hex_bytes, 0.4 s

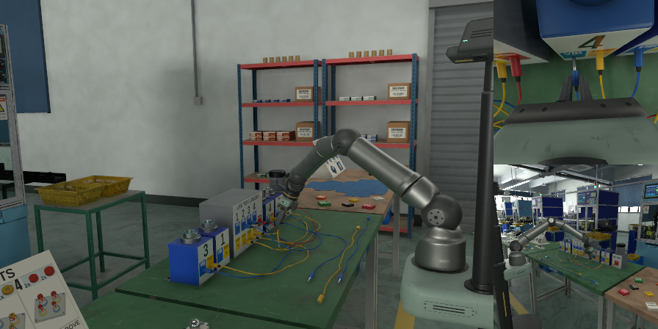R 125 533 1861, -38 91 17, 40 0 91, 12. Base. Camera 587, 0 15 99, 100 3 0

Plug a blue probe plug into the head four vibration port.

8D580485D80280B801FED800800800
